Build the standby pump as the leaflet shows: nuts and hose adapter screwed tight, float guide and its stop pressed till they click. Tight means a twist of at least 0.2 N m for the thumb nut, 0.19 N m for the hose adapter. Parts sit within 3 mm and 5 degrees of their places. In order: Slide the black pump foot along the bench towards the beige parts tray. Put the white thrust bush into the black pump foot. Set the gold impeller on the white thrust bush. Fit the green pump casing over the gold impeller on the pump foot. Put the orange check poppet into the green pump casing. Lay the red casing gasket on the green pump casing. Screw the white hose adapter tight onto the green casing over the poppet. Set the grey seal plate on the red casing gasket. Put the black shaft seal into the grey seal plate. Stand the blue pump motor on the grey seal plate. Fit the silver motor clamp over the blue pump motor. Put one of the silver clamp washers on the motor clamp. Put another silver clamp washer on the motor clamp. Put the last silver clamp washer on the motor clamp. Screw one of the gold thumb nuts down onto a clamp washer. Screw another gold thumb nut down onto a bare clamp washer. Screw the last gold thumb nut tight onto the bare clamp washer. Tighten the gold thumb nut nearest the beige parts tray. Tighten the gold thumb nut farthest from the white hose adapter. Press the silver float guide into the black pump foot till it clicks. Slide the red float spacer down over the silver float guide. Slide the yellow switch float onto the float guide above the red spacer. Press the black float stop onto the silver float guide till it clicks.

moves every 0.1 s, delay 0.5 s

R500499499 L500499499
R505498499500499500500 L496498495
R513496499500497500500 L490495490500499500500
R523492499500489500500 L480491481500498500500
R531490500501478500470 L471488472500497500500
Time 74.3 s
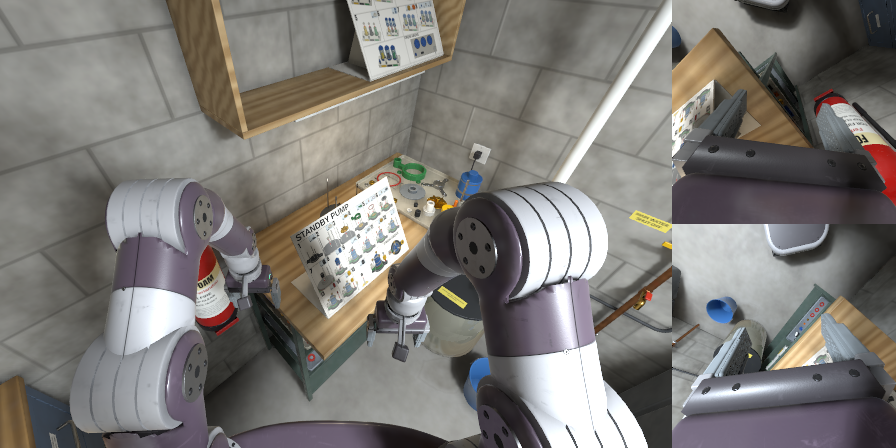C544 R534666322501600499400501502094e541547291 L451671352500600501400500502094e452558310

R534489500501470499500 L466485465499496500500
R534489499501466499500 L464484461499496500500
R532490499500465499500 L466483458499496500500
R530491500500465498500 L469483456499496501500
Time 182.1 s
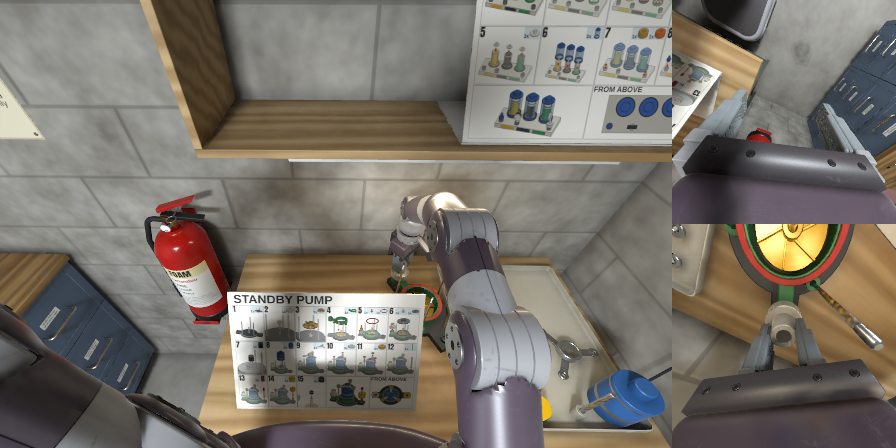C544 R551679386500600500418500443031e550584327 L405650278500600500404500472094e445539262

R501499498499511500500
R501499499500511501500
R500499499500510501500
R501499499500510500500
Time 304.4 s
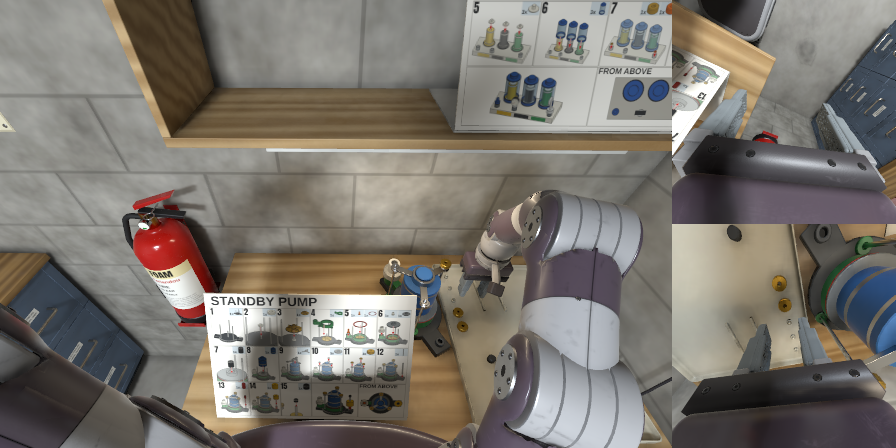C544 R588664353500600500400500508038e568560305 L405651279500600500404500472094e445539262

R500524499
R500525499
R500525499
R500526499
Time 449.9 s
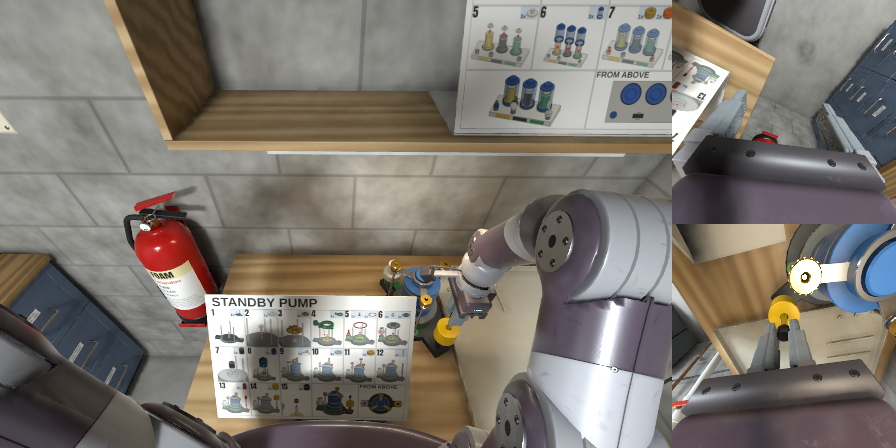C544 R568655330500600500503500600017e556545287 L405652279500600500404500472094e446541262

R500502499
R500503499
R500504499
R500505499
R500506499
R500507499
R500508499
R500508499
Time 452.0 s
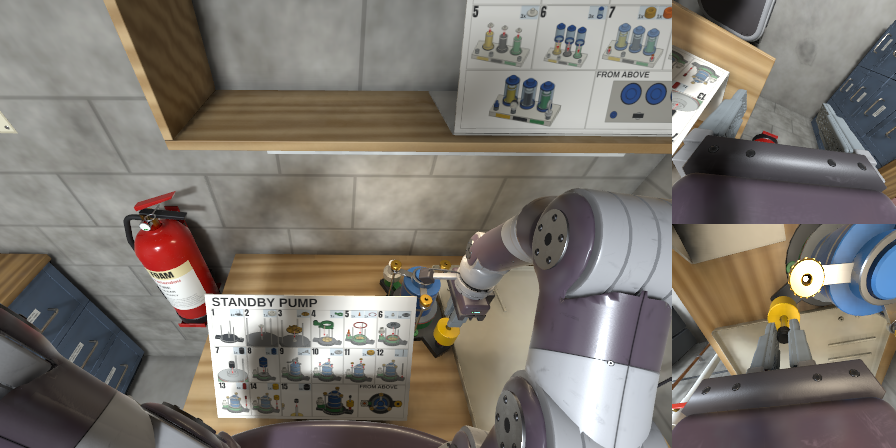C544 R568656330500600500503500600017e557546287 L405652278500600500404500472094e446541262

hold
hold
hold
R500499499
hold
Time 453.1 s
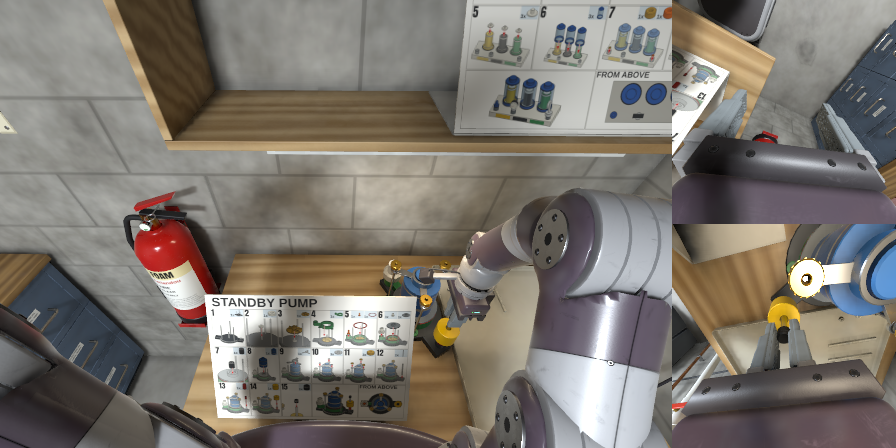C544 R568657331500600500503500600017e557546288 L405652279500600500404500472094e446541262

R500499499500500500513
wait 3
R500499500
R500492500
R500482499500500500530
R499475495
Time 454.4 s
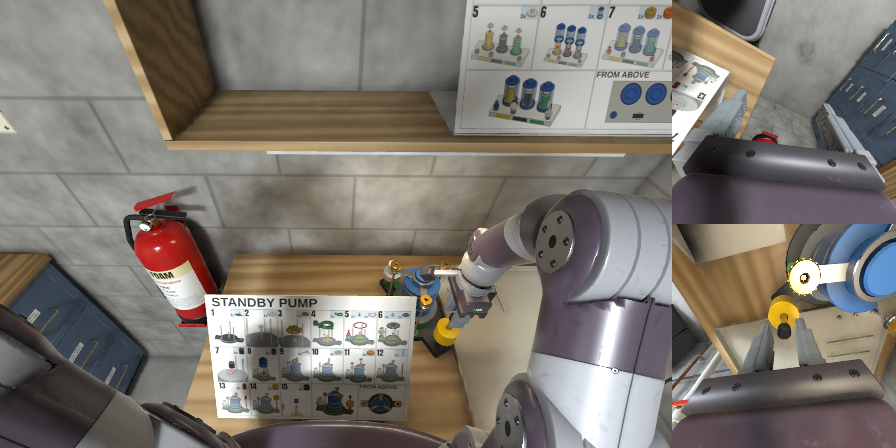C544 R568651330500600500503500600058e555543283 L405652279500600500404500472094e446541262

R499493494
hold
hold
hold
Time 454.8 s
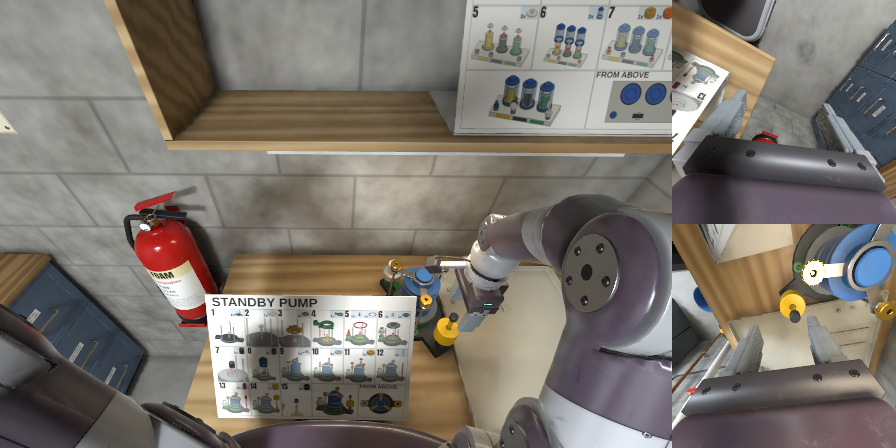C544 R566639324500600501503499600060e552539271 L405652279500600500404500472094e446541262

hold
hold
hold
hold
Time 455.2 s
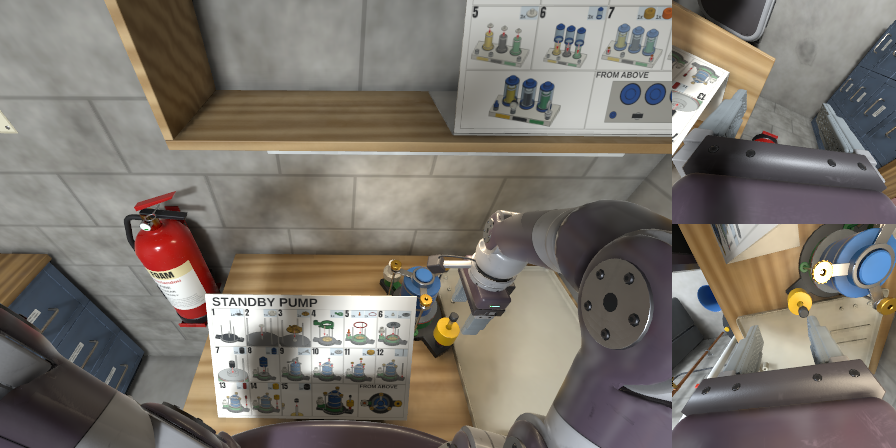C544 R566637322500600500503500600060e552538269 L405652279500600500404500472094e446541262

hold
hold
hold
hold
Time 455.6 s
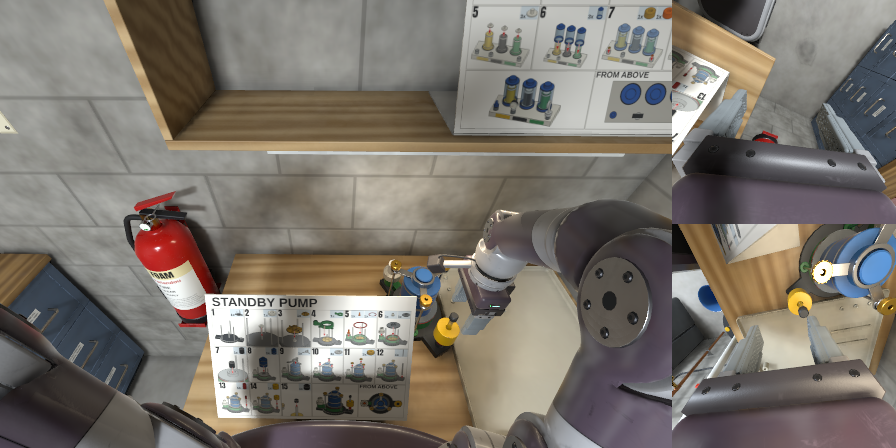C544 R566637322500600500503500600060e552538269 L405652279500600500404500472094e446541262

hold
hold
hold
hold
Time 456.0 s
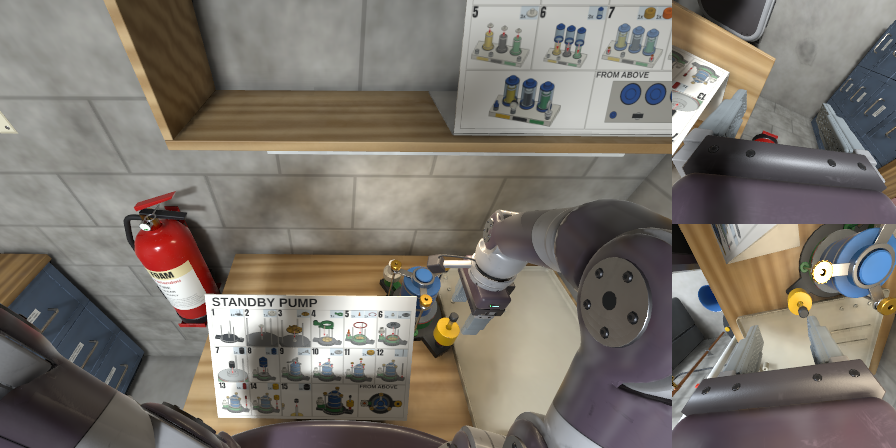C544 R566637322500600500503500600060e552538269 L405652279500600500404500472094e446541262

done
